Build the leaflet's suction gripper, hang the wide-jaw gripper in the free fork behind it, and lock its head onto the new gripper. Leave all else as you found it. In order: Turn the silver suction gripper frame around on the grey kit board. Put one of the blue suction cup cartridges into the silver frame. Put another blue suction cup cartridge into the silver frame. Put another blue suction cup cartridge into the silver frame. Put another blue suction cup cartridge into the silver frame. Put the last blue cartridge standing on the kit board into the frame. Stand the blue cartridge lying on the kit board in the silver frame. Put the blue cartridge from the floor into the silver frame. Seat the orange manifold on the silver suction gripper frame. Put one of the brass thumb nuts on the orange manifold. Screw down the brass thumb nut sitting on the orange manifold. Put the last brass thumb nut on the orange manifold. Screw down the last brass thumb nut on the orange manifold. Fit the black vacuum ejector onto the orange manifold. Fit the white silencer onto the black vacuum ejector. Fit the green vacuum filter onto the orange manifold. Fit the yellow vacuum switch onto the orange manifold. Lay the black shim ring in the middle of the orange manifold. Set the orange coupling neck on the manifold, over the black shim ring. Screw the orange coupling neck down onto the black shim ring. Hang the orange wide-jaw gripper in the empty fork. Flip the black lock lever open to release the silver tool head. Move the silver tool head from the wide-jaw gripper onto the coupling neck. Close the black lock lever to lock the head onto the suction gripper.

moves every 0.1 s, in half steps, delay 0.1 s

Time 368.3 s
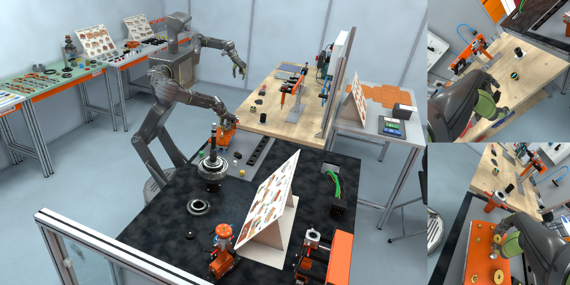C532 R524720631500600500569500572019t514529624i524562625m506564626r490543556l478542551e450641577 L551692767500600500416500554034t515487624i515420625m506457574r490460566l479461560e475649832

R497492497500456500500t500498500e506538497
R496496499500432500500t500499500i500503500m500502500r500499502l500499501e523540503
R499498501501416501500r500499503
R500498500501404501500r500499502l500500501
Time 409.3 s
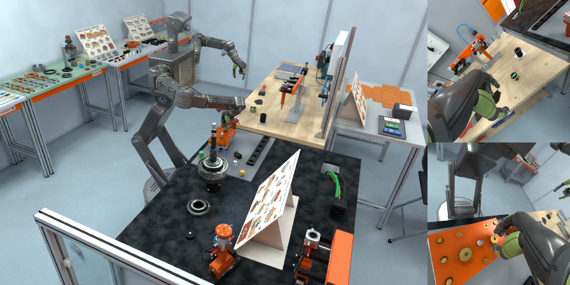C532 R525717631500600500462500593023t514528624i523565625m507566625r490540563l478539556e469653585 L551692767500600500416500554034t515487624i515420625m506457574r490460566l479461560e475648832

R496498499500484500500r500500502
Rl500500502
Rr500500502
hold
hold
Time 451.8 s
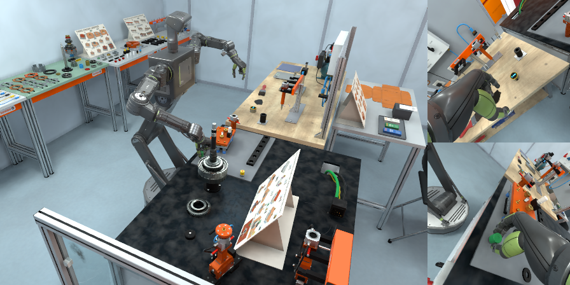C532 R491736590500600500548500588019t515528625i524564626m506561625r490540566l478539559e416657573 L551692767500600500416500554034t515487624i515420625m506457574r490460566l479461560e475647832

Rt501511498i499495499r500500497l501501497
R499498501t501509498m500497499r500500497
Rt501509498i499494498m500496498r500500497l501500497
Rm500495498r500500497
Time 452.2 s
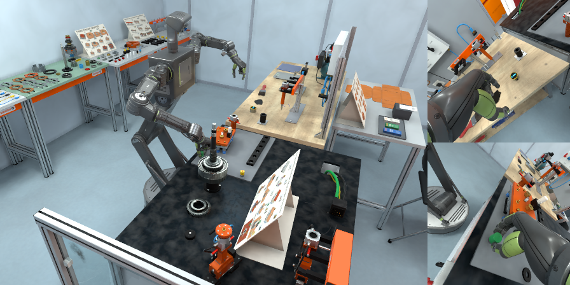C532 R491736590500600500548500588018t515530624i524564626m506561625r490540564l479540557e415657573 L551692766500600500416500554034t515487624i515420625m506457574r490460566l479461560e475647832

Rr500500497l500500498
hold
R500490500t501510497r500500497l500500498
R500472500l500501498
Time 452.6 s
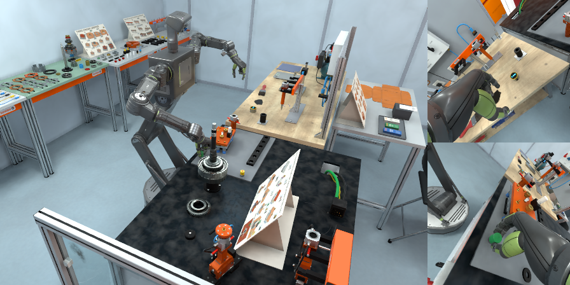C532 R491736590500600500548500588018t515530624i524564625m506561625r490540560l479540555e415657573 L551692766500600500416500554034t515487624i515420625m506457574r490460566l479461560e475647832

R504450507500498500500r500501498l500501498e493484498
R510432516500496500500r500501498l500501498
R519422531
R529424547500496500500
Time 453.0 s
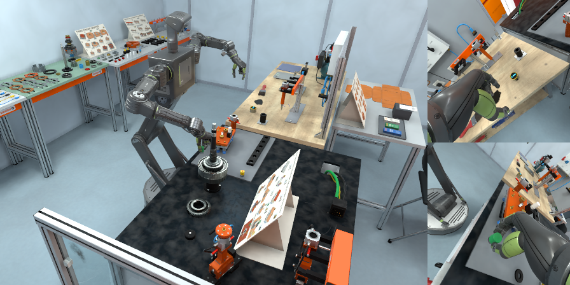C532 R492728591500600500547500588017t515530624i524564625m506561625r490540558l479541552e414654573 L551692766500600500416500554034t515487624i515420625m506457574r490460566l479461560e475647832

R536434560r499502499l500501499
R541446568500496500500
R546458573e554482498
R547472574500496500500e559480498
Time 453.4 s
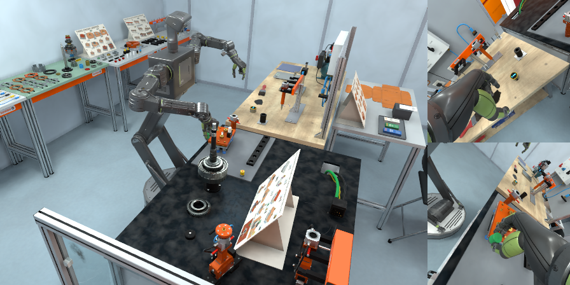C532 R500712604500600499544500590017t515530624i524564625m506561625r490542556l478542551e419652573 L551692767500600500416500554034t515487624i515420625m506457574r490460566l479461560e475647832

R537490561e554488501
R522510537e538498502
R508514517
hold
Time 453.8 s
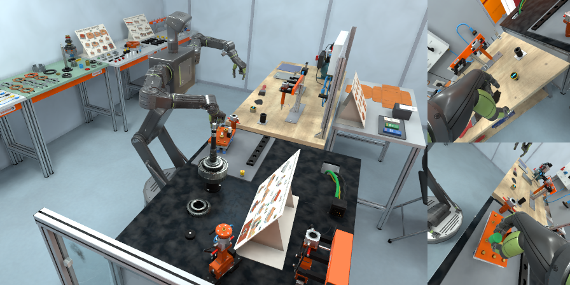C532 R508710617500600499542501591017t515530624i524564625m506561625r490542556l478542550e430649573 L551692767500600500416500554034t515487624i515420625m506457574r490460566l479461560e475648832

R497502500
hold
hold
hold
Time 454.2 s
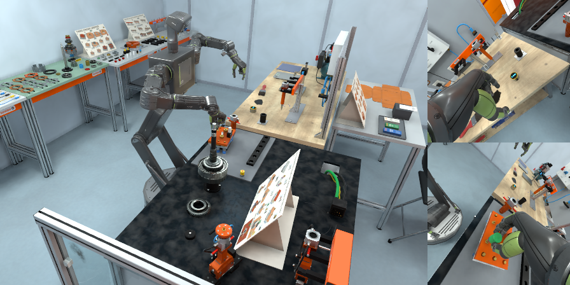C532 R508711617500600500542500591017t515530624i524564625m506561625r490542556l478542550e431649573 L551692766500600500416500554034t515487624i515420625m506457574r490460566l479461560e475648832

R499506499503500503500
R499516499504500504500
R499518499
R499514499
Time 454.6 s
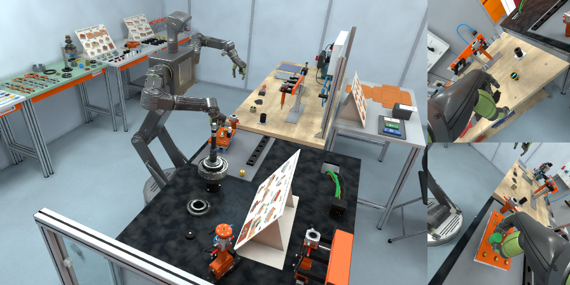C532 R508714617498600501542500591017t515530624i524564625m506561625r490542556l478542550e432650573 L551692767500600500416500554034t515487624i515420625m506457574r490460566l479461560e475648832

R497510500
R497510500
R497506500
hold
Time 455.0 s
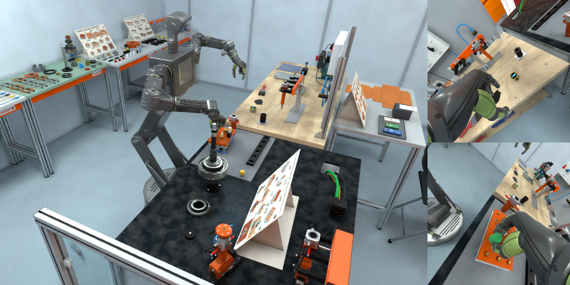C532 R508716617498600501542500591017t515530624i524564625m506561625r490542556l478542550e432651573 L551692767500600500416500554034t515487624i515420625m506457574r490460566l479461560e475648832

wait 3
Rt500505499i500497499m500498499
Rt500499500i500499500m500499500
Rt500498500i500502500m500502500
Rt500496500i500504500m500504500
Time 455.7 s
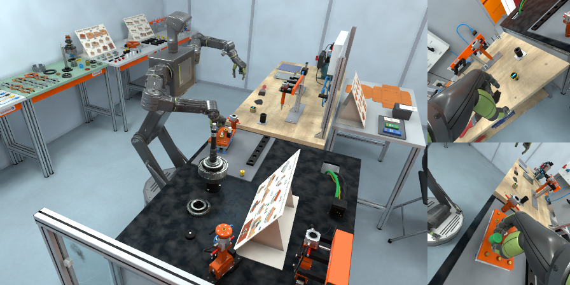C532 R508716617498600501542500591019t515528624i524564625m506561625r490542556l478542550e432651573 L551692767500600500416500554034t515487624i515420625m506457574r490460566l479461560e475648832

Ri500504500m500505500
Rt500498500m500503500
Rm500504500r500500503l500498504
Rr500499504l500499503
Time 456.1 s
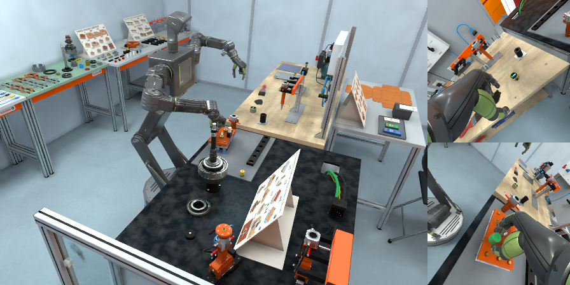C532 R508716617498600501542500591027t515525624i524568625m506566625r490542556l478542551e432651573 L551692767500600500416500554034t515487624i515420625m506457574r490460566l479461560e475648832

Rr500498507l501498505
Rr500500504l501499502
R497492500r500500504l500500502
R496484501r500500502l500500502
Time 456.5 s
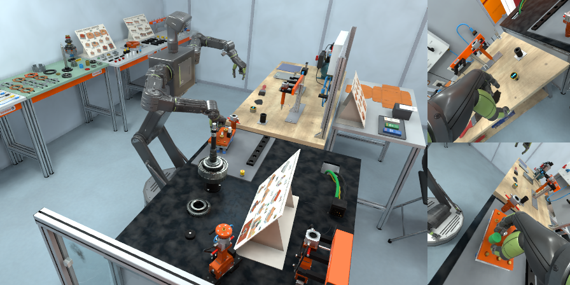C532 R508716617498600501542500591028t515525624i524569625m506568625r490541562l479540555e432651573 L551692767500600500416500554034t515487624i515420625m506457574r490460566l479461560e475648832

R494476503r500500502
R494474503r500500502
R496480501l500500502
Rr500499501
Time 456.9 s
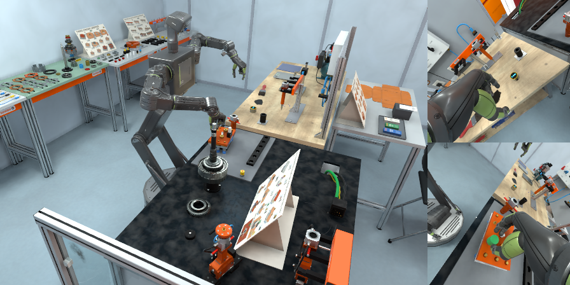C532 R508712618498600501542500591028t515525624i524569625m506568625r490541565l478540558e431650573 L551692767500600500416500554034t515487624i515420625m506457574r490460566l479461560e475648832

Rl501500501
Rt500505500i500495500m500495500l501500501
hold
Ri500495500m500495500
Rt500504500i500495500m500495500
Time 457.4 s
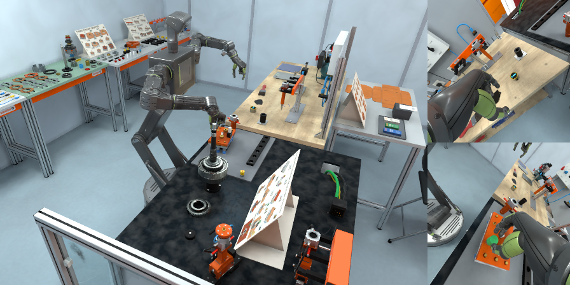C532 R508711618498600501542500591021t515528624i524565625m506565625r490540566l479539559e431650573 L551692767500600500416500554034t515487624i515420625m506457574r490460566l479461560e475648832

Rt500504500i500495500m500495500
Rt500504500i500495500m500495500
Rt500504500i500494500m500495500
Rt500504500i500494500m500495500
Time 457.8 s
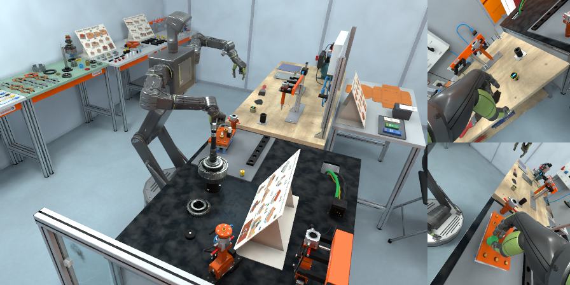C532 R508711618498600501542500591012t515532624i524560626m506560625r490540566l479539560e431650573 L551692767500600500416500554034t515487624i515420625m506457574r490460566l479461560e475648832

Rt500504500i500494500m500495500
Rt500504500i500495500m500495500
Rt500504500m500496500
Rt500505500
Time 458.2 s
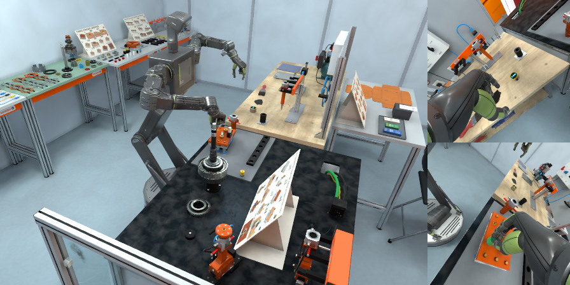C532 R508711618498600501542500591000t515538624i524552626m506553625r490540566l479539560e431650573 L551692767500600500416500554034t515487624i515420625m506457574r490460566l479461560e475648832

Rt500502500
Rt500505498i499497498m500497498r500500499l500500499
Rt501509497i498495498m499495498r500500497l500500498
Rt502517493i497492496m499492495l500500497
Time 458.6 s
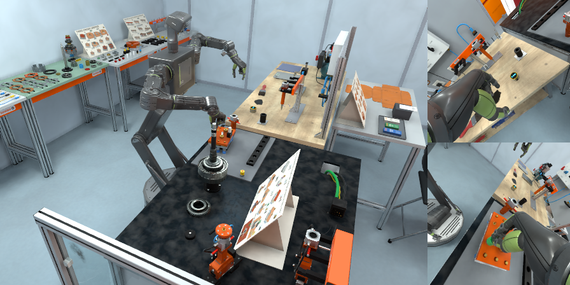C532 R508711618498600501542500591000t515541624i524550626m507551625r490540566l479539559e431650573 L551692767500600500416500554034t515487624i515420625m506457574r490460566l479461560e475648832

R497500500t501508498i499496499m499496499r500500497l501501497
R497504500t500502499i500498499m500499499r500500497
R497508500r500500497l500500498
R499510499r500501498l500500498
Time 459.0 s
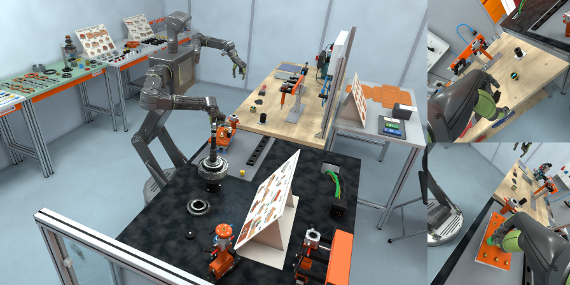C532 R508711618498600501542500591000t515542624i524550625m506550625r490540563l479540556e431650573 L551692767500600500416500554034t515487624i515420625m506457574r490460566l479461560e475648832

R500510500l500500499
R499514501t501509498i499496499m500496499
R497518500t501515495i498493498m499494497r500501499
R499520499t501517494i497493497m499493497r500501498l500501498
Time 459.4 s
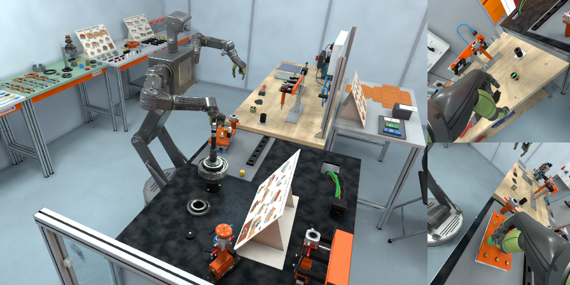C532 R507712618499600501543500590000t515541624i524549625m506549624r490541560l479540554e431650573 L550692767500600500416500554034t515487624i515420625m506457574r490460566l479461560e475648832

R499522499r500501497
R499524501t502515494i498493497l500501498
R499526501r500501498
Rl500500499
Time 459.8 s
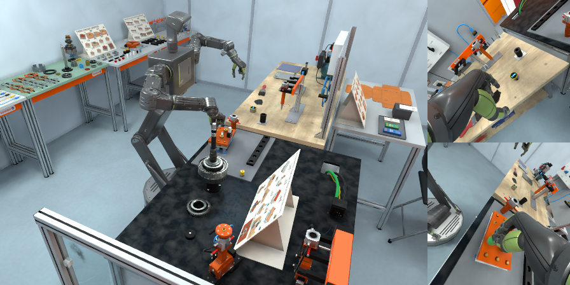C532 R507713617499600501543500590000t515542624i523549625m506548624r490542557l478541552e431651573 L550692767500600500416500554034t515487624i515420625m506457574r490460566l479461560e475648832

hold
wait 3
R500518500503498503500
R501510499
R501502499
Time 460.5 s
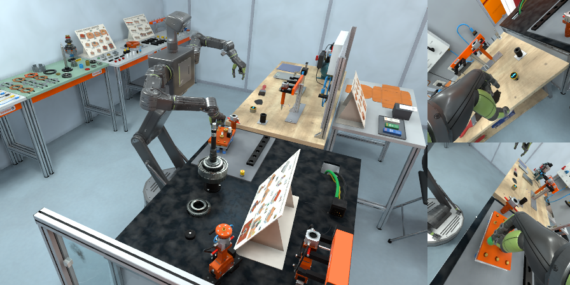C532 R508713617498600501542500591000t516542624i524549625m506548624r490543556l478541551e431651573 L550692767500600500416500554034t515487624i515420625m506457574r490460566l479461560e475648832

R500494500
R499492501
R499492499500504497500
R512486475500520497500t501506497i499500499m500502499r500500502l501500501e486490500
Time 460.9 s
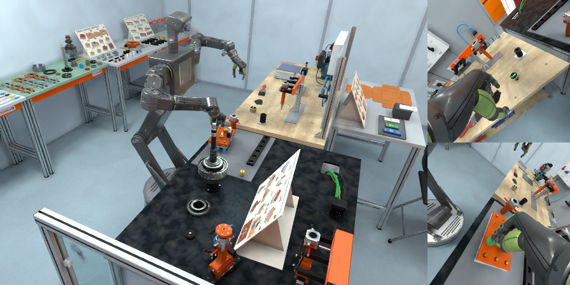C532 R508712618497600502542499591000t516543624i524549625m506548624r490543556l478541551e431651573 L551692767500600500416500554034t515487624i515420625m506457574r490460566l479461560e475648832

R528480445499540499500t500491500i501512501m500514501r500497503l501498503
R541486424499554501500t499480501i500519501m500518501r500499505l501498507
R548496414499560501500t499480501i501517500m500519501r500499504
R552502410497562500500i499512499
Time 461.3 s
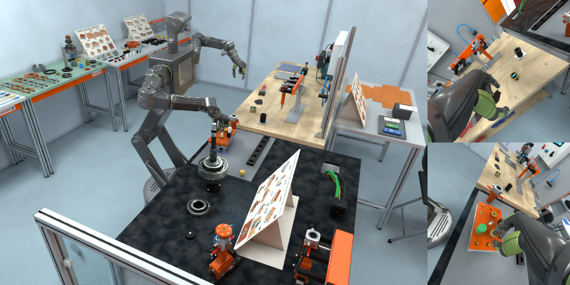C532 R513709607498600502564500577009t515536624i525560626m506560625r490541560l479539555e428649572 L551692767500600500416500554034t515487624i515420625m506457574r490460566l479461560e475648832

R554506409497564500500t500495500r500500502l500500502
R552508410499564499500r500500502e516490502
R551512412497564500500l500500501e524488502
R551514409497564500500r500500502e534490503
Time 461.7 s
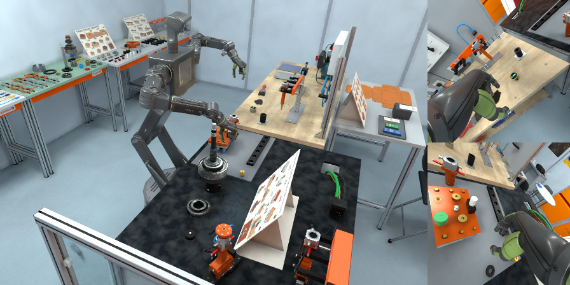C532 R525711588499600503592500540033t515523624i524571625m506571625r490541563l479539559e430648573 L551692766500600500416500554034t515487624i515420625m506457574r490460566l479461560e475648832

R551520412497562500500e542488506
R551526412494562500500r500500502e552496508
R551530414494564500500e561500511
R546542421497564500500e571502515
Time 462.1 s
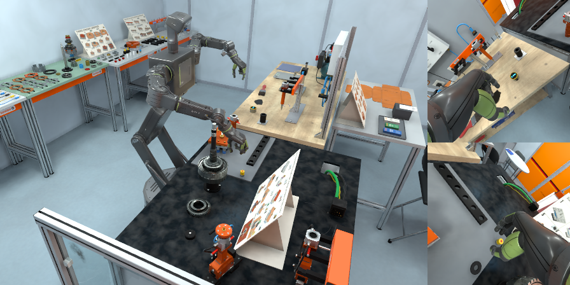C532 R537716566499600502599501488034t515522624i524572625m506571625r490541566l479539559e439647574 L551692766500600500416500554034t515487624i515420625m506457574r490460566l479461560e475648832

R538552433497558500500
R523550458496542499500
R509544483497526500500
R501526496
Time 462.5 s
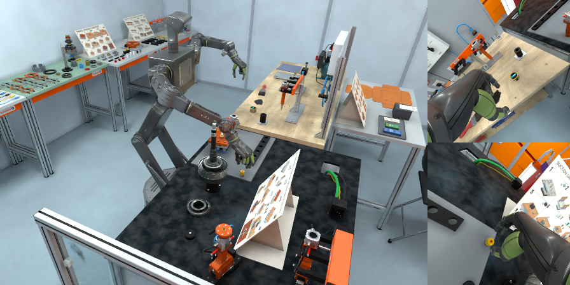C532 R544726554499600502588501453034t515522624i524572625m506571625r490541566l479539559e452649577 L551692766500600500416500554034t515487624i515420625m506457574r490460566l479461560e475648832

hold
R497498500499500499500
hold
hold
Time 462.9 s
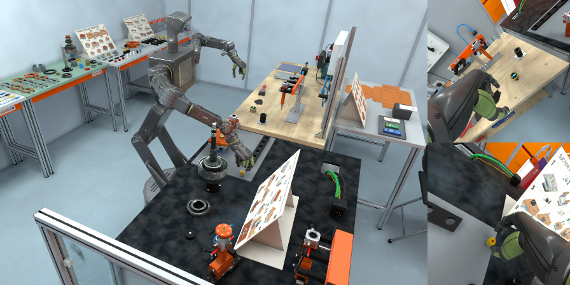C532 R544728554499600501587501450034t515522624i524572625m506571625r490541566l479539559e454650577 L551692767500600500416500554034t515487624i515420625m506457574r490460566l479461560e475648832

hold
R496518501497500500500
R493536501
R493538501t501505499i500499500m500498499r500500499
R496526499499502499500t500502500i500498500m500498500r500499500
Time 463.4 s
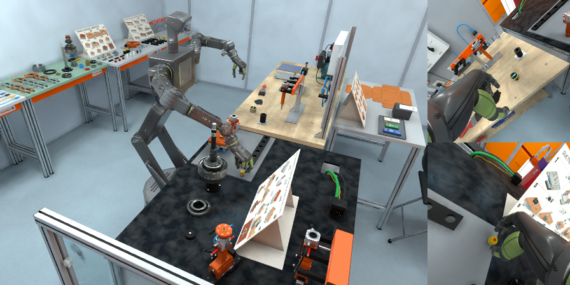C532 R544732554499600500587501450034t515522624i524572625m506571625r490541566l479539559e454652577 L551692767500600500416500554034t515487624i515420625m506457574r490460566l479461560e475648832

R497514500t500504500i500499500m500498500
Rt500507499i500497500m500496500r500500498l500500498
Rt500501500i500500501m500499500r499500500l501500500
Rt500504499i500497500m500497499r500500499l500500499
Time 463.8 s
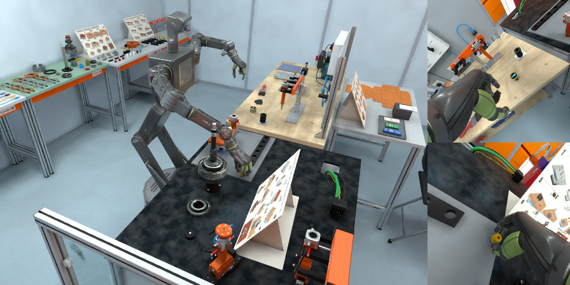C532 R544736554500600499586500450026t515527624i524570625m506568625r490540565l479539559e455654578 L551692766500600500416500554034t515487624i515420625m506457574r490460566l479461560e475648832

Rt500501501i500496500m500496500r500500501l500500501
Ri500495500
Rt500501501i500496500m500497501
Rt500503500i500495500m500496500
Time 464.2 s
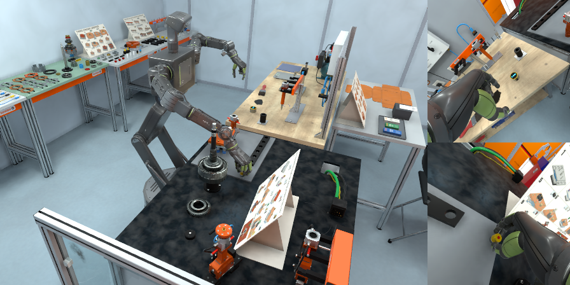C532 R543736554500600499586500450020t515530624i524566625m506564625r490540565l478539559e455654578 L551692767500600500416500554034t515487624i515420625m506457574r490460566l479461560e475648832

Rt500504500i500495500m500495500
Rt499500500i500497500m501500500
Rt500505498m500499499
Rt501511497i499497498m500497498r500500498l500500498
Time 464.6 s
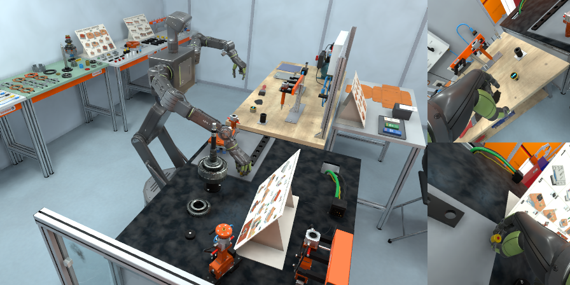C532 R544736554500600499586500450017t515530625i524562626m506562626r490540566l478539559e455653578 L551692766500600500416500554034t515487624i515420625m506457574r490460566l479461560e475648832

Rt502514496i499495498m500494498r500500497l501500497
Rm500494498
Ri499493498m500493498r500500497l501501497
Rr500500497
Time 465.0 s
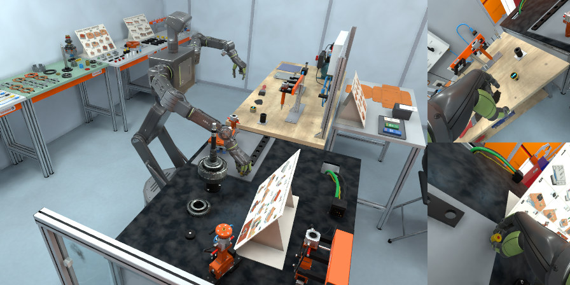C532 R543736554500600499586500450015t515533624i524563625m506562625r490540563l479539557e455653578 L551692766500600500416500554034t515487624i515420625m506457574r490460566l479461560e475648832

Rl500500498
Rr500500497l500500498
R499494501
R497478503m499494497r500501497l500501498
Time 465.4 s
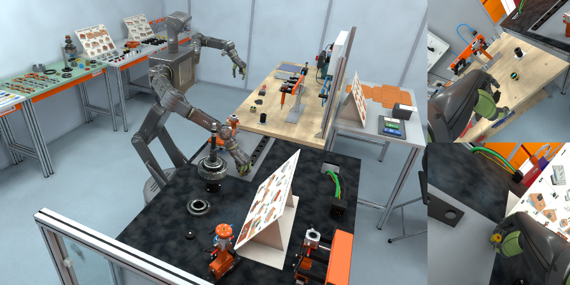C532 R544736554500600499586500450014t516532624i524562625m507561625r490540560l479540554e455653578 L551692766500600500416500554034t515487624i515420625m506457574r490460566l479461560e475648832

R496458507500498500500
R488438525500494500500
R480426548501492499500m500495498r499501499l500501499
R472430569501492499500
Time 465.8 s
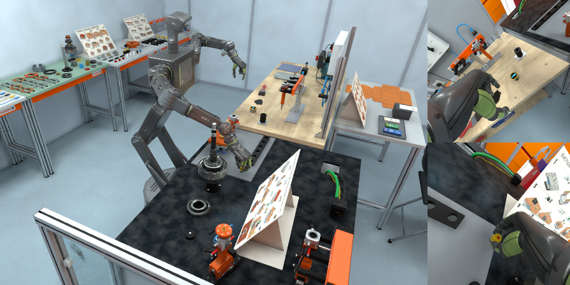C532 R543729556500600499587500451014t516532624i524562625m506561625r491541557l479541552e451650576 L551692766500600500416500554034t515487624i515420625m506457574r490460566l479461560e475648832

R466440583501492501500
R463452591501492501500r500502499e468474495
R463460594501492501500
R462466596501492501500
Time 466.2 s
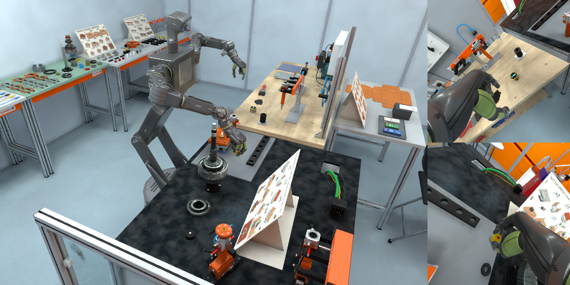C532 R536716573501600499590499457014t516532624i524562625m506561625r490542556l478542551e441643574 L551692767500600500416500554034t515487624i515420625m506457574r490460566l479461560e475648832

R462468598501492501500
R460472600501492501500
R460476600501492501500e494488500
R460480600501490501500e506486503
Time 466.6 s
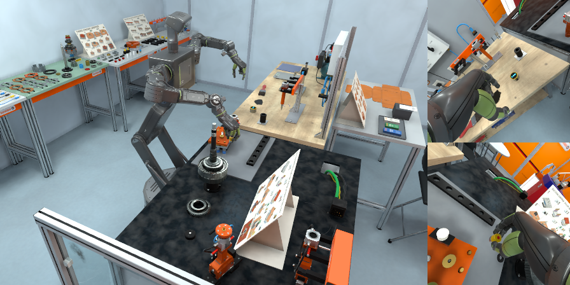C532 R529709594500600499593500462014t516532624i524562625m506561625r490543556l478542551e437641574 L551692767500600500416500554034t515487624i515420625m506457574r490460566l479461560e475648832

R460484600501490501500e511484503
R460490600501492501500e527488507
R462494598500492500500e537488509
R462502596500492500500e547494511
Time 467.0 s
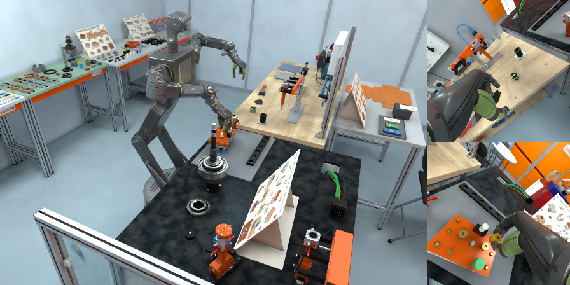C532 R520706615500600500595500468014t516532624i524562625m506561625r490543556l478542551e440638575 L551692767500600500416500554034t515487624i515420625m506457574r490460566l479461560e475648832

R463514589503492500500e552496516
R475526560503494500500e544506510
R485532531
R493522510500498500500
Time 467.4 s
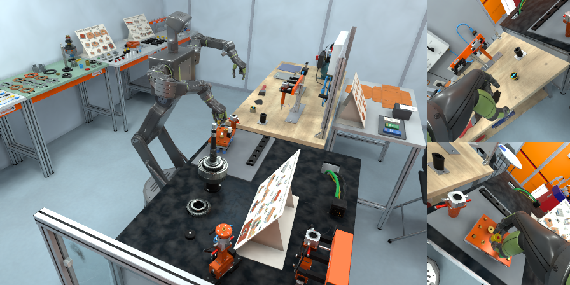C532 R514708632500600500596500473014t516532624i524562625m506561625r490543556l478542551e450638577 L551693767500600500416500554034t515487624i515420625m506457574r490460566l479461560e475648832

hold
hold
hold
hold
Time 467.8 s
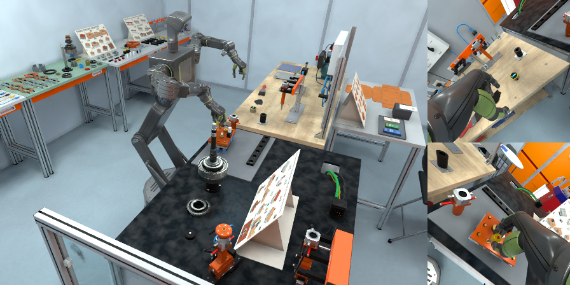C532 R513712635500600500597500474014t516532624i524562625m506561625r490543556l478542551e452639578 L551692767500600500416500554034t515487624i515420625m506457574r490460566l479461560e475647832

hold
hold
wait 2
R499508499499500499500
R499516499497500497500
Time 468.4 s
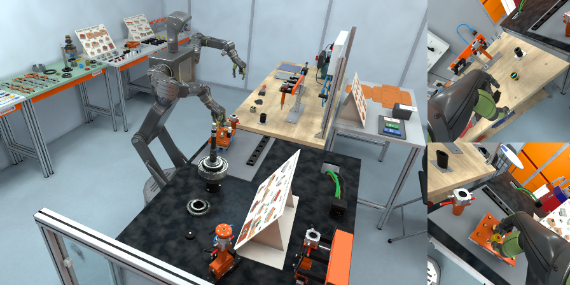C532 R513712635500600500597500474014t516532624i524562625m506561625r490543556l478542551e452639578 L551692767500600500416500554034t515487624i515420625m506457574r490460566l479461560e475647832

R497518500
R497514500
R499512499
R499510499
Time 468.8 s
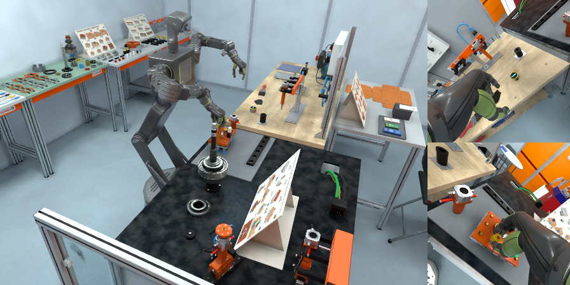C532 R513716635501600499597499474014t516532624i524562625m506561625r490543556l478542551e453642578 L551692767500600500416500554034t515487624i515420625m506457574r490460566l479461560e475647832

R496506499
Rt500512497
hold
hold
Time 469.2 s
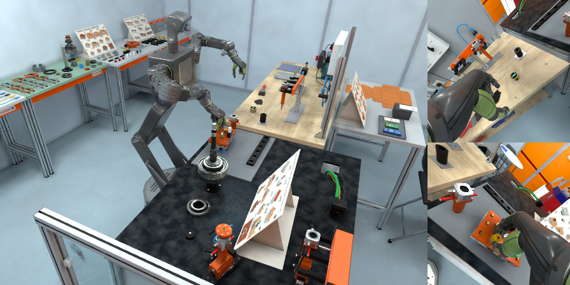C532 R513717635501600499597498474014t516532624i524562625m506561625r490543556l478542551e453643578 L551692767500600500416500554034t515487624i515420625m506457574r490460566l479461560e475647832

hold
Rt500506498i499497499m500497499
R499498499t500500499i500499500m500499500
Rt500498500i500502500m500502500
Rt500496500i500504500m500504500
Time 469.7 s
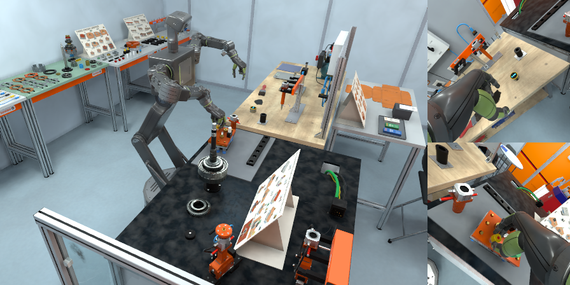C532 R513717635501600499597498474016t515531624i524563625m506562625r490543556l478542551e453643578 L551692767500600500416500554034t515487624i515420625m506457574r490460566l479461560e475647832

Ri500505500m500505500
Rt500497500i500503500m500503500
Ri500501500r500498504l501498502
Rr500499503l501498503
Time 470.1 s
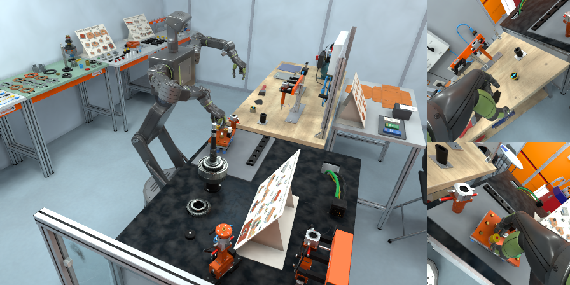C532 R513717635501600499597498474024t515528624i524567625m506566625r490543556l478542551e453643578 L551692767500600500416500554034t515487624i515420625m506457574r490460566l479461560e475647832

Rr500498507l500498506
Rr500500504
R499494499m500501500r500500504
R499486501r500500502l501500502
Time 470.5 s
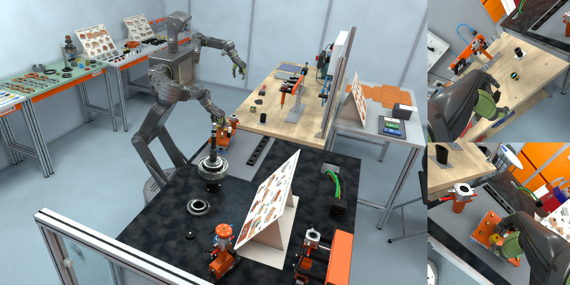C532 R513717635501600499597498474025t515527624i524567625m506566625r490541562l478539557e453643578 L551692767500600500416500554034t515487624i515420625m506457574r490460566l479461560e475647832

R499478501r500500502
R499476501l501500502
R500480500r500499501l500500501
Rr500499501
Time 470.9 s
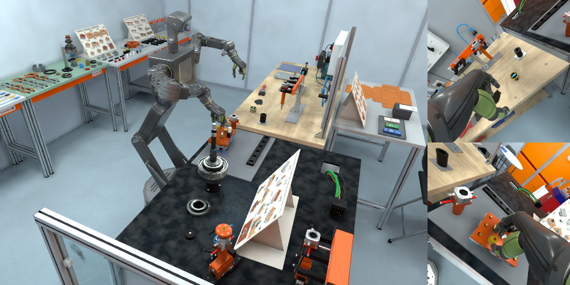C532 R513713635501600499597498474025t515527624i524567625m506567625r490541565l479539559e453641578 L551692767500600500416500554034t515487624i515420625m506457574r490460566l479461560e475647832

hold
hold
Rt500505500i500495500m500495500
hold
Ri500495500m500495500
